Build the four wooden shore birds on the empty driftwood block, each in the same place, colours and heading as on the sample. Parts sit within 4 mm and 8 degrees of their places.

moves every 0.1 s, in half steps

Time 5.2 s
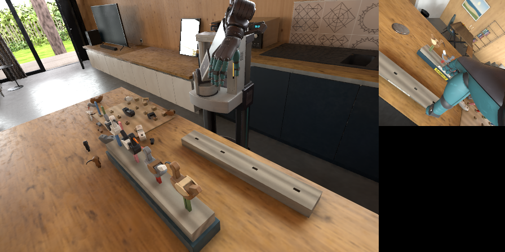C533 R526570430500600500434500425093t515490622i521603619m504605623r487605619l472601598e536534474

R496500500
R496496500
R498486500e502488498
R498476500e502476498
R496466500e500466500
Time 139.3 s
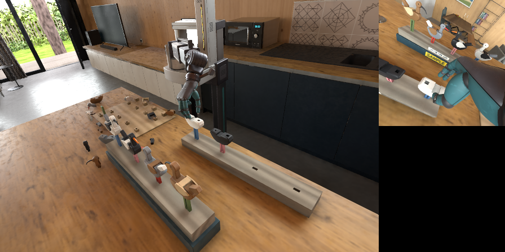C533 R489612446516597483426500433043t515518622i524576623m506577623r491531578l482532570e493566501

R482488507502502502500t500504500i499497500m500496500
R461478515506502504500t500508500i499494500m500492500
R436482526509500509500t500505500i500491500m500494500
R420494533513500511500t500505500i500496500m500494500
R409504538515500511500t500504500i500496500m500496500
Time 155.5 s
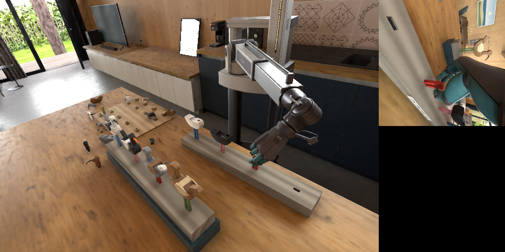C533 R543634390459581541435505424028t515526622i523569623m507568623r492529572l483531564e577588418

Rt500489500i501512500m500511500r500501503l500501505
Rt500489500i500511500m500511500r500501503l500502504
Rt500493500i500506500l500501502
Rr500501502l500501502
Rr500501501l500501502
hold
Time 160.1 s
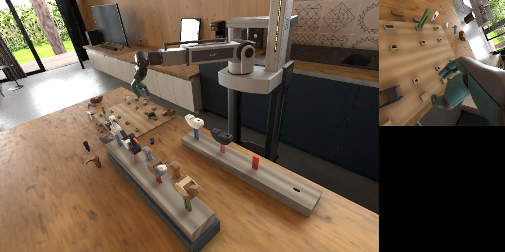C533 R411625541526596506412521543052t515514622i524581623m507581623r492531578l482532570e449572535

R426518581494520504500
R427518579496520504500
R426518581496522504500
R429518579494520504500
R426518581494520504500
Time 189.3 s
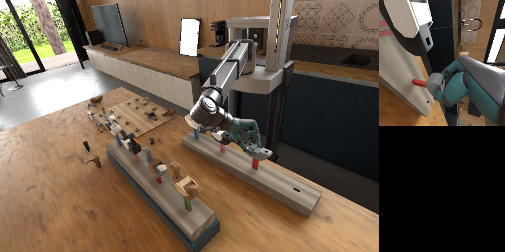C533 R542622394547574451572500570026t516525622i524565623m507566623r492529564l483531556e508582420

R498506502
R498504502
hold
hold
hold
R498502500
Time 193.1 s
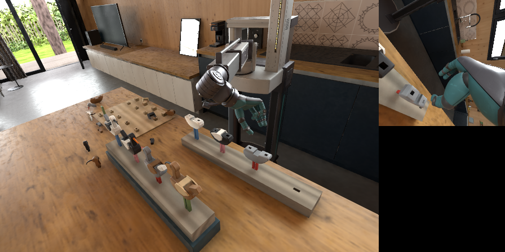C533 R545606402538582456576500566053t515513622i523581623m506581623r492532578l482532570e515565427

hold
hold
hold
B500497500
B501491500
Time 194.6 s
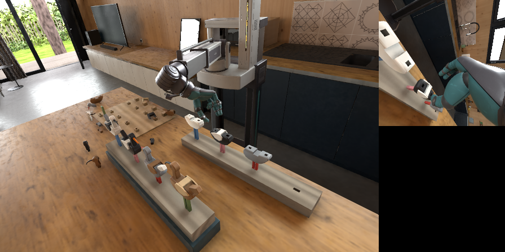C533 R506606429538582457575500566053t515513622i523581623m506581623r492532578l482532570e478565453

B506433501
B507431500
B507430500
B507429500
B507428500
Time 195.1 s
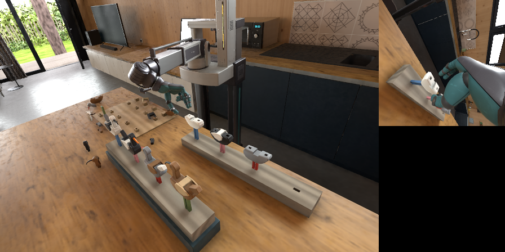C533 R475606452538582457575500566053t515513622i523581623m506581623r492532578l482532570e447565475

B507430500
B507431500
B506433500
B506435500
B506438500
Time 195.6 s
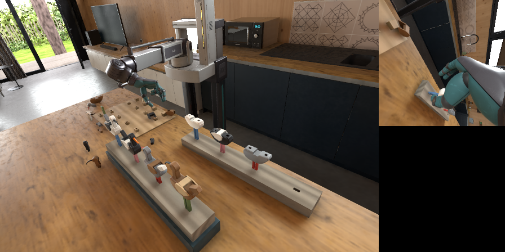C533 R445606474538581456575500566053t515513622i523581623m506581623r492532578l482532570e417565497

B506443500
B505446500
B505452500
B504457501
B503463501
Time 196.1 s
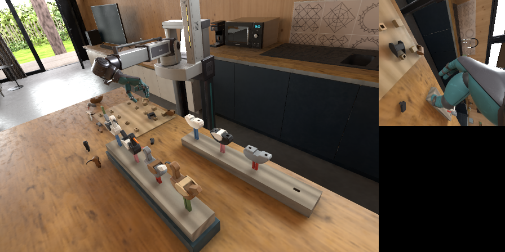C533 R423606490538581457575500566053t515513622i523581623m506581623r492532578l482532570e394565513

B503468500
B503475500
B502482500
B501489500
hold
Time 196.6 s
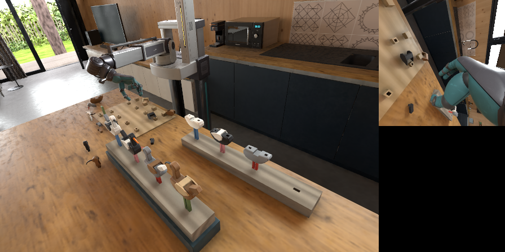C533 R414606496538581457575500566053t515513622i523581623m506581623r492532578l482532570e384565521

hold
hold
hold
hold
R503518516506504504500
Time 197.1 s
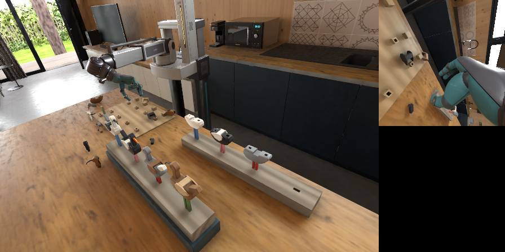C533 R414607496538582457576500566053t515513622i523581623m506581623r492532578l482532570e384565521

R512538533511506509500
R517554547515508513500
R520566555521510515500
R524574560523512518500
R522574560523512518500
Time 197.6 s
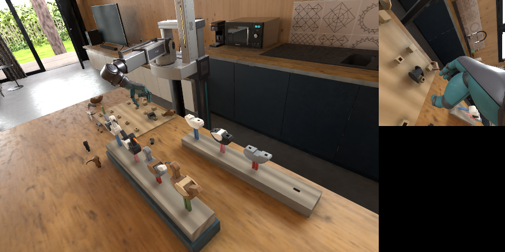C533 R419622509524592468581500559053t515513622i523581623m506581623r492532578l482532570e393576530

R519564551521510513500
R515556543519508511500
R510546529512506507500
R505536514506504504500
R500520506
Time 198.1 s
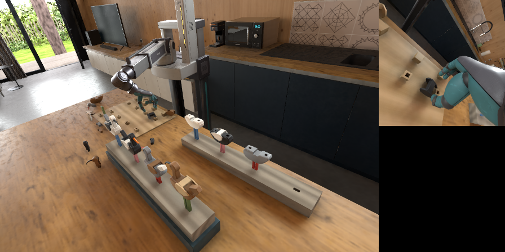C533 R423638519513597479585500553053t515513622i523581623m506581623r492532578l482532570e400587536

hold
hold
hold
R498516498
R498534498500498498500
R498534498
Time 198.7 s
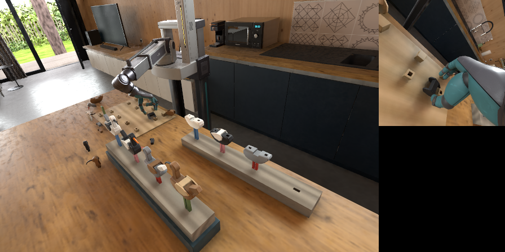C533 R423642519513597480585499553053t515513622i523581623m506581623r492532578l482532570e400591536

R496524500
R498520500
R498518500
hold
hold
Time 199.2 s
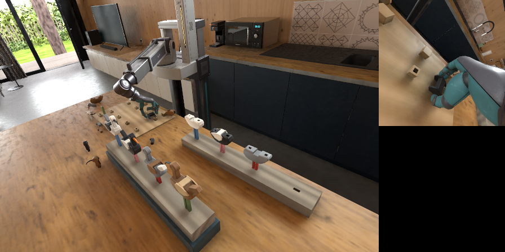C533 R423647519514597480584499554053t515513622i523581623m506581623r492532578l482532570e400595536

R498500502
hold
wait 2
Rt500503500i500496500m500496500
Rt500505500i500495500m500494500
Ri500495500
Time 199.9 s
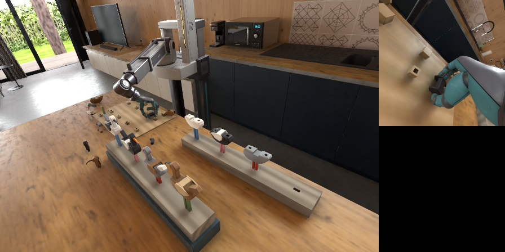C533 R423647519514597480584499554046t515517622i523578623m506577623r492532578l482532570e400595536

Ri500495500m500494500
Ri500495500m500494500
Rt500501500i500496500m500494500
Rt500502500i500496500m500494500
Rt500505499i500496500m500499499
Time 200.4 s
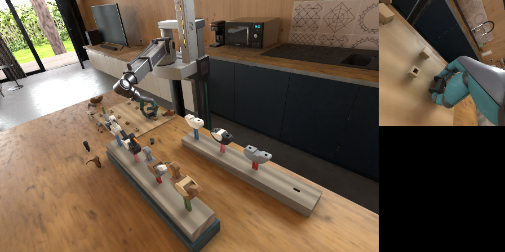C533 R423647519514597480584499554038t515518622i523571623m506571624r492532578l482532570e400595536

Rt500500499i500496500
Rt500502500i500499500m500497499
Rt500506499i500498500m500494499r500499499
Rt501512498i500497499m500493498r500499496l501499497
Rt501515497i500495499m500492498l501499496
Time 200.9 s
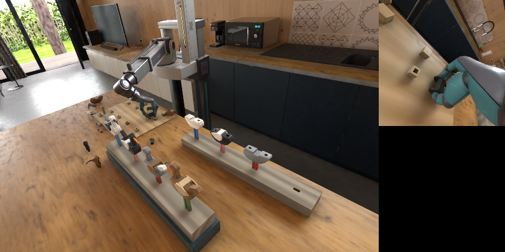C533 R423647519514597480584499554036t515519622i524570623m506570623r492531576l482532568e400595536

Rr500499496l502499496
Ri499494499m500491498r500499496l502499496
R496500500t501513497r500499496l501500496
Rr500499496l501499496
Rr500499496l501499496
Rr500499496l501500496
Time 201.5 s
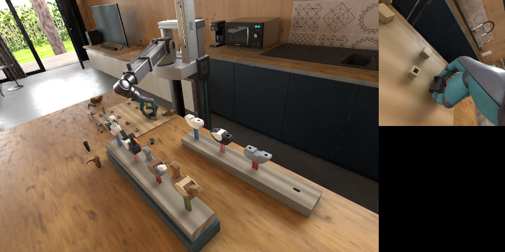C533 R423647519514597480584499554035t515520622i523569623m507570624r492529569l484530560e400595536

Rt502513497r500499496
Rr500499496
R498490500t502512497i500495499m499492497r500500496l500500499
R498478500t501511498
R498462498500504500500
R500450496500510500500m500493498r499500497l500501500
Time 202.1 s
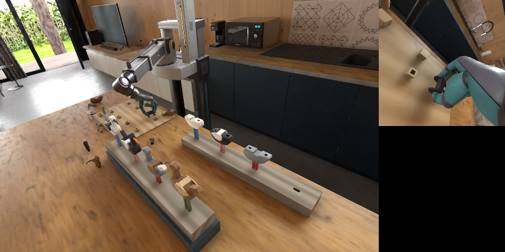C533 R423643519513597480585499553035t516519622i524569623m506569623r492528566l484530557e400591536

R502448494500520498500i499496500
R505448490498528498500t500511498
R507450488498532498500
R507450488498534496500m500494498
R507450488498534496500
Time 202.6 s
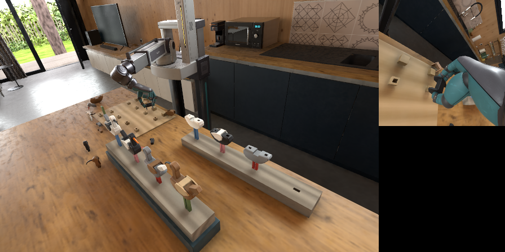C533 R425629516509597476596498529035t516519622i523569623m506570623r492528565l483531556e401580541

R507448486496534498500
R507450486496534498500
R507452488498532498500
R507454488498530498500
R505458490496530498500
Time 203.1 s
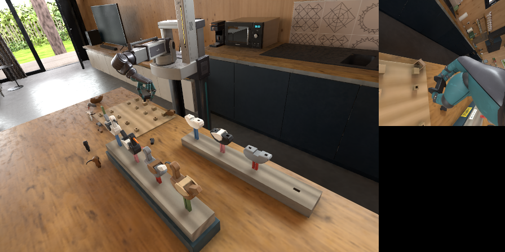C533 R427615512502596473600497498035t516519622i523569623m507570623r492528565l483531556e404569547

R503464492496526498500
R503470492498520500500
R500482496498510500500
hold
hold
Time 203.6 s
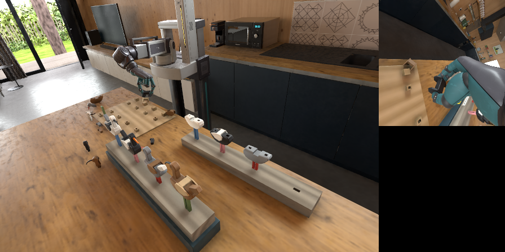C533 R428609511499596471598496483035t516519622i523569623m507570623r492528565l483531556e406564551

hold
B500502500
B500509500
B499519500
B499529500
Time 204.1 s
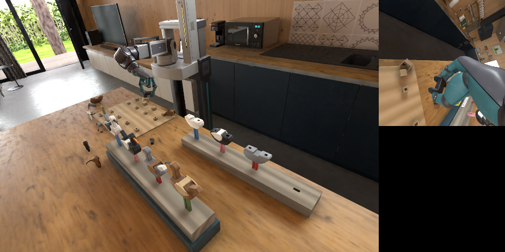C533 R432609508499596471599496483035t516519622i523569623m507570623r492528565l483531556e409564548

R502502496 B499537500
B498544500
B498550500
B498553500
B498555500
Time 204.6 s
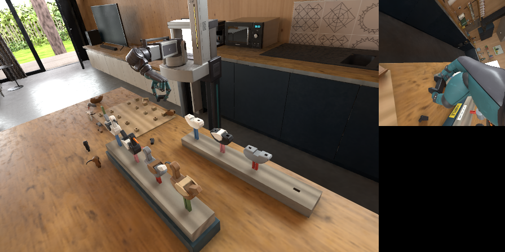C533 R453609491499596471599496483035t516519622i523569623m507570623r492528565l483531556e428564532

B498555500
B499551500
B499547500
B498541500
B499533500
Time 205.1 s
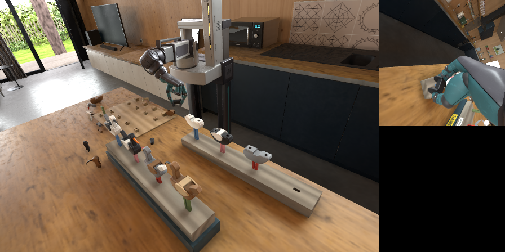C533 R473609474499596471599496483035t516519622i523569623m507570623r492528565l483531556e449564516

B499524500
B499514500
hold
hold
hold
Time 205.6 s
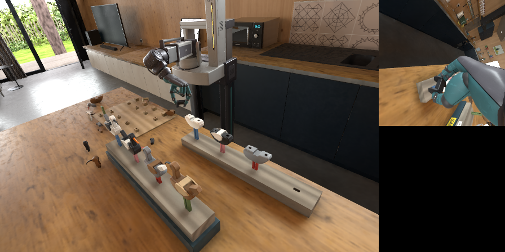C533 R476609471499596471599496483035t516519622i523569623m507570623r492528565l483531556e454564511

hold
R502498494500510500500
R503496492498520500500t499510498i500496499m499494499
R505494490496528498500
R505494488496534498500
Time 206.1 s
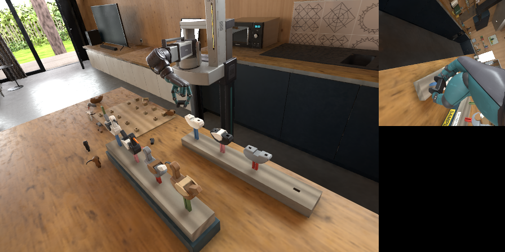C533 R478608469494595470594495467035t515519622i524569623m506570624r492528565l483531556e457564514

R507494486498536500500
R507492486496538500500
R507492486496538500500
R507492486496538500500
R507492484496538500500
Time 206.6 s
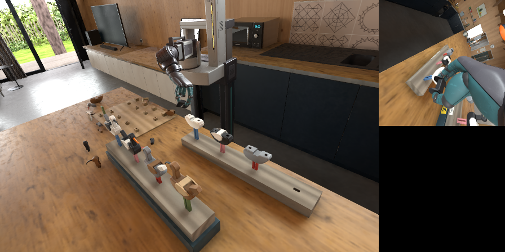C533 R480606465484595472576494436035t515519622i524569623m506570624r492528565l483531556e466563519

R507492484496538502500
R507492484496538502500
R507492484496538502500
R507494484496538502500
R507494484496538502500
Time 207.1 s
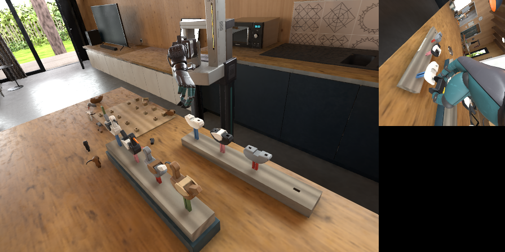C533 R482605462475594477552493415035t515519622i524569623m506570624r492528565l483531556e478563520

R507496484498538502500
R507498484498538502500
R507498484498540502500
R507498484498538502500
R507500484498538502500
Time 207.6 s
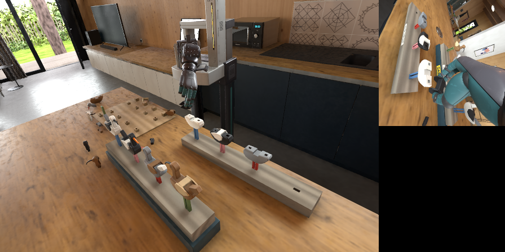C533 R484604457466593487514492401035t515519622i524569623m506570624r492528565l483531556e490562516

R507500482498538504500
R505500482498538504500
R505500484498538502500
R505498484500538502500
R505498482500538504500
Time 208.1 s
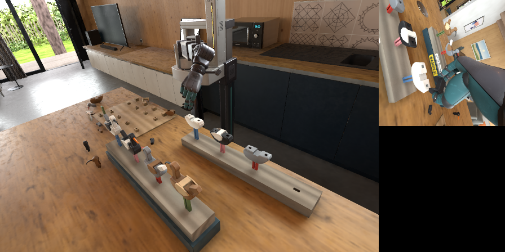C533 R486604453461592500477490403035t515519622i524569623m506570624r492528565l483531556e503563507

R507500482500538504500t501510498m500494498
R505500482500538502500
R505500482500538502500
R505500482500538504500
R505500482500538504500
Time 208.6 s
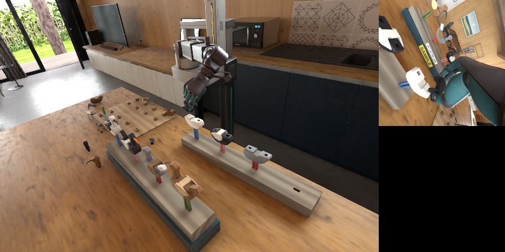C533 R489604449461591513444488418035t515519622i524569623m506570624r492528565l483531556e514563493

R505500482502536502500
R503502486502530502500
R501506488500526502500
R498520494500516500500
R498530498
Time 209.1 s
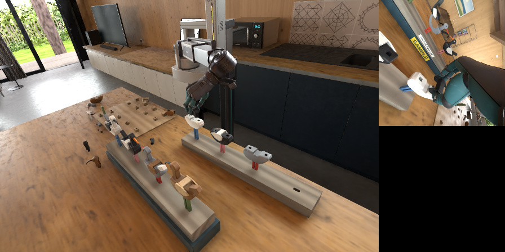C533 R490607446464590522427487433035t515519622i524569623m506570624r492528565l483531556e520565481

R498520500
R498506500
hold
hold
R494502498504504502500
R494506498504508502500
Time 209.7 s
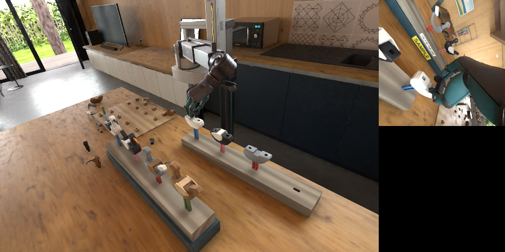C533 R490609446463590524426488434035t515519622i524569623m506570624r492528565l483531556e520568480

R496510498
R496510500502502500500
R496508500
R498508500
R496506498
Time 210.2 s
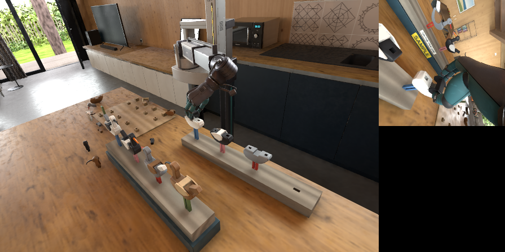C533 R490612446463589526425488435035t515519622i524569623m506570624r492528565l483531556e520570478

R494502498
R494500498
R496502498
R496504498500500498500
R496506500502500496500
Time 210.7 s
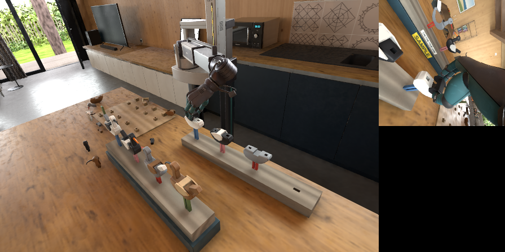C533 R489613445464589526425489435035t515519622i524569623m506570624r492528565l483531556e520571477

R494506500509500493500
R494508498511500489500
R494506498507500490500
hold
R498498500
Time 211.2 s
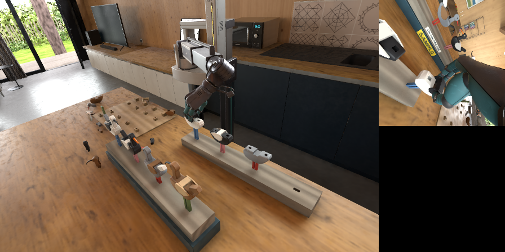C533 R489614445470590531424497435035t515519622i524569623m506570624r492528565l483531556e517570475

hold
hold
hold
R498504500
R498508500
R496510500
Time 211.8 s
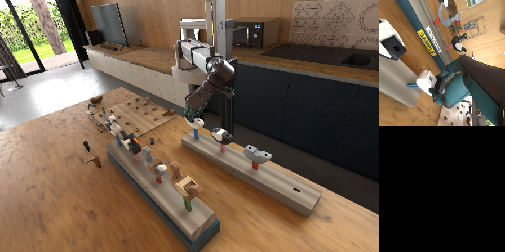C533 R489616445470590531424497435035t515519622i524569623m506570624r492528565l483531556e517571475

R496510500
R496512500
R498510500
R498506500
hold
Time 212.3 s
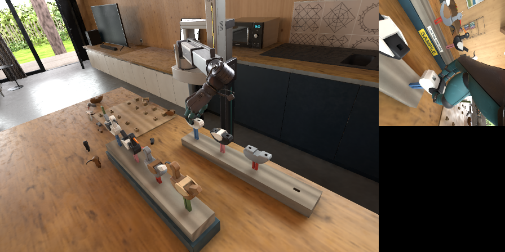C533 R489618445470590531424497435035t515519622i524569623m506570624r492528565l483531556e517573475

hold
Rt501505499i500498499m500497499r500500499
Rt499500500i500499500m500501500r500500501l501500500
Rt500499500i500501500r500500499l500500499
Rm500501500r500500499l499500500
Rt500499500i500501500m500501500r500500499l500500501
Ri500502500m500501500l500500501
Rt500495500i500505500m500505500r500500501l501500501
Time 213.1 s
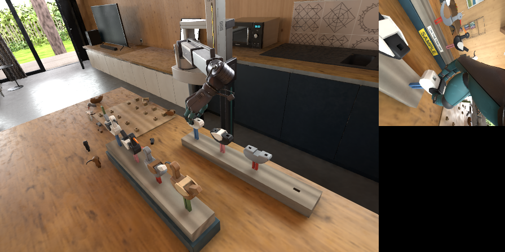C533 R489618445470590531424497435039t515517622i524571623m506572624r492528565l483531556e517573475

Rt500494500i500509500m500510499r500501505l500500502
Rt500496500i500508500r500501505l500500507
Rt500499500l500500510
Rt500501500m500501500r499502508l500501507
Rr500501503l500500503
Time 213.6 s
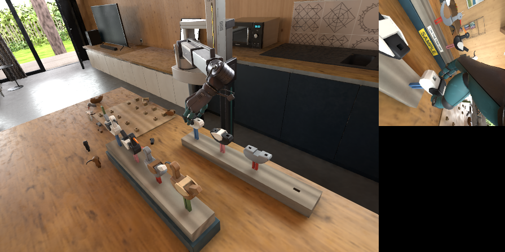C533 R489618445470590531424497435053t515513622i524580623m506582623r492530572l482531565e517573475

R496496500t500501500r500501503l500501502
R496488500r500501503l500501502
R498484502
R498482502l500501505
R498476500r500500501l500500504
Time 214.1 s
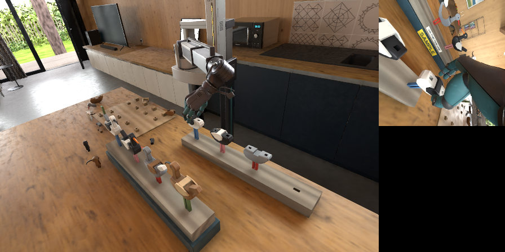C533 R489615445470590531424497435052t515514622i524580623m506581623r492531577l482532568e517571475

R496468498l500500502
R496474500l500500501
R496488500
R498496500
hold
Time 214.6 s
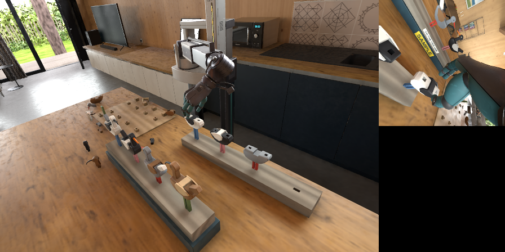C533 R489610445470590531424497435052t515514622i524580623m506581623r492531578l482532570e517566475

hold
R481490509500498500500t500503500i500496500m500496500
R463482518500496498500t500507500i500494500m500493500
R438488530500492498500t500510500m500495500
R417498541498488498500i500495500m500495500
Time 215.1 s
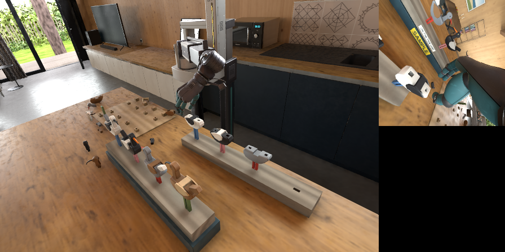C533 R479608450469590530427498431039t515521622i524575623m506575623r492531578l482532570e510564480

R409504548498488498500i500496500m500495500
R405506550498488498500t500498500i500496500
R403508548498488498500t500501500
R405506548498488498500t501503499i500499500m500498499r500500499
R403506550498488498500t501509498i500497500m500496499r500499496l501499497
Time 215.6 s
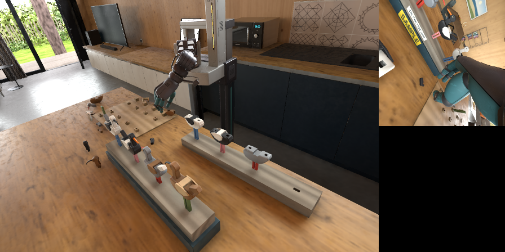C533 R456610462468592525435498424032t515524622i524571623m506570623r492531578l482532570e486565498

R405506548498488496500t500501500i500501500m500499500r500500499l500500501
R405506548498488498500i500501500m500501501
R403506550498488498500i500501500r500500501
R405506550498488498500
R405506548500488498500t500499500
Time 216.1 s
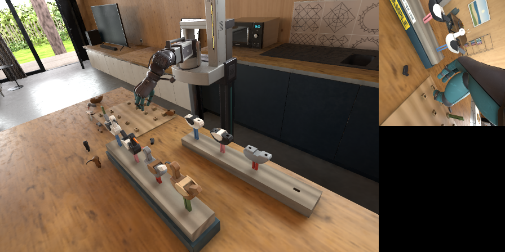C533 R428612477469593519446499416030t515525622i524570623m506570623r492531578l482532570e462567515

R403506548500488498500
R403506548498488498500
R403508550498488498500
R403508550498488498500
R405506550498488498500
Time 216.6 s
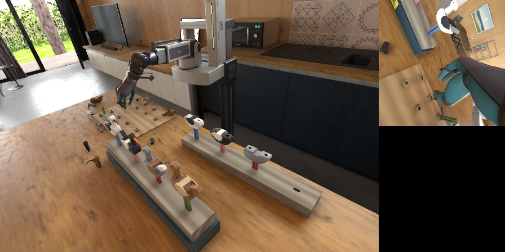C533 R401614490469594514456499410031t515525622i524570623m506570623r492531578l482532570e438568530

R405506548500488496500
R405506548500488496500
R403508550500488498500
R405508550500488498500
R405508548500488498500
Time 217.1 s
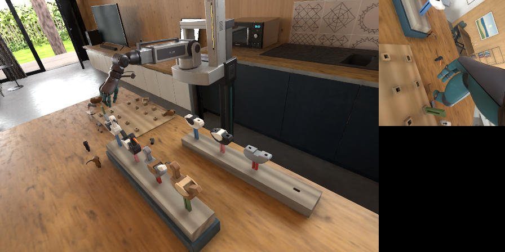C533 R375615503471595511467500406031t515525622i524570623m506570623r492531578l482532570e414569543

R403506548498488498500
R403508548500488496500
R405512548500488496500
R407516548500488498500
R407524548500490498500
